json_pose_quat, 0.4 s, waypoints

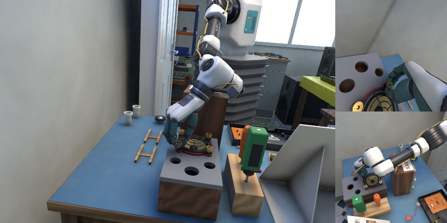R 431 -689 140, 0 0 -100, -14 -99 0, 11, tips 15 35 124, 24 61 126, 6 60 125, -10 43 56, -22 42 51. Base. Camera 879 -1057 456, -76 54 -36, 55 83 7
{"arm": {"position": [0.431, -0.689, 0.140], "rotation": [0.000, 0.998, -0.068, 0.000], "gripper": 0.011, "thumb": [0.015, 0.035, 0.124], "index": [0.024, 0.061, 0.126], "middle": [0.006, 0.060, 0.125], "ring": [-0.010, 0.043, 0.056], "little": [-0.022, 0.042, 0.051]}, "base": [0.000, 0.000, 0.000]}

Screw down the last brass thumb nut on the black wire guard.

{"arm": {"position": [0.429, -0.689, 0.139], "rotation": [-0.001, 0.974, 0.228, -0.002], "gripper": 0.016, "thumb": [0.015, 0.032, 0.124], "index": [0.024, 0.064, 0.126], "middle": [0.006, 0.063, 0.125], "ring": [-0.011, 0.042, 0.056], "little": [-0.021, 0.042, 0.052]}, "base": [0.000, 0.000, 0.001]}
